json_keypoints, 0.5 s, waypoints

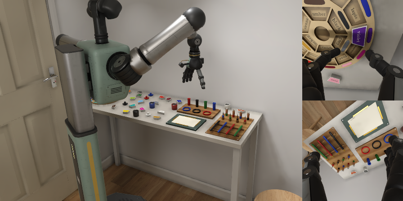R 518 -114 272, 0 0 -100, 0 100 0, 126, tips 0 -75 145, 23 74 147, 0 74 147, -23 74 147. L 222 709 57, 5 -3 -100, -41 91 -5, 48, tips 0 34 145, 23 -94 136, 0 -31 147, -23 -94 135. Base. Camera -399 -1347 797, 43 82 -38, 88 -48 -6
{"right": {"points": [517.4, -113.9, 391.6, 517.9, -186.6, 271.4, 517.8, -40.5, 271.8], "thumb": [0.0, -75.3, 145.1], "index": [23.0, 73.6, 146.7], "middle": [0.0, 73.6, 146.7], "ring": [-23.0, 73.6, 146.7]}, "left": {"points": [215.0, 712.2, 176.4, 207.7, 739.7, 54.9, 235.4, 677.8, 58.2], "thumb": [0.0, 34.1, 145.0], "index": [23.0, -93.8, 135.6], "middle": [0.0, -31.4, 146.7], "ring": [-23.0, -94.4, 135.2]}, "base": [0.0, 0.0, 0.000]}

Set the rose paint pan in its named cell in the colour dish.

{"right": {"points": [518.4, -113.2, 391.2, 518.7, -186.0, 271.0, 518.6, -39.9, 271.4]}, "left": {"points": [341.6, 717.4, 166.1, 360.8, 752.4, 47.4, 371.3, 681.6, 49.8], "thumb": [0.0, 36.1, 145.1], "index": [23.0, -101.9, 129.4], "middle": [0.0, -33.0, 146.6], "ring": [-23.0, -101.8, 129.8]}, "base": [-0.1, 0.0, 0.000]}
